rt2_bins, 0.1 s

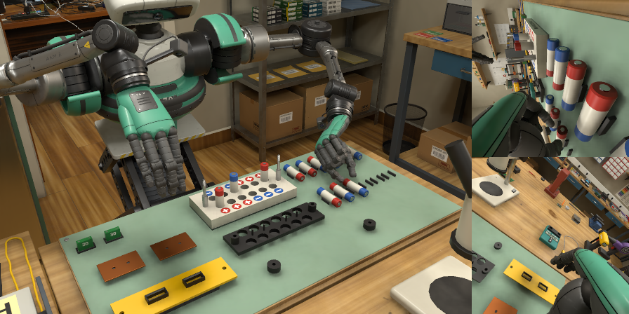R 573 -177 1091, 0 0 -100, 100 2 0, 96, tips 15 -12 123, 21 106 124, 4 106 125, -13 107 122, -28 104 102. L 541 267 919, 79 2 -62, -3 100 0, 11, tips 15 -29 124, 15 -65 126, 6 -43 74, -10 -40 66, -21 -39 59. Base. Camera 1207 -392 1475, -76 43 -49, 50 87 -3

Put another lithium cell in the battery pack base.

0 128 128 128 128 128 128 0 128 128 128 128 128 128 128 128 128 128 128 128 128 128 128 128 128 128 128 128 128 227 128 128 128 128 128 128 128 128 128 128 128 128 128 128 128 128 128 128
